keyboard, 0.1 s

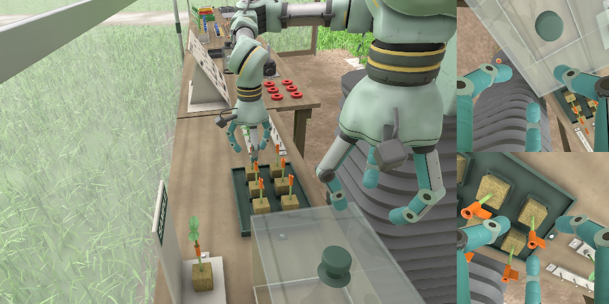R 32 427 675, 0 100 0, -11 0 99, 58, tips 0 -37 146, 32 18 147, -32 18 147. L 153 250 274, 0 100 0, -100 0 -9, 54, tips 0 35 147, 30 -18 147, -31 -17 147. Base. Camera 539, -4 54 84, 100 7 0

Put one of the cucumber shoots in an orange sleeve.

R> r7
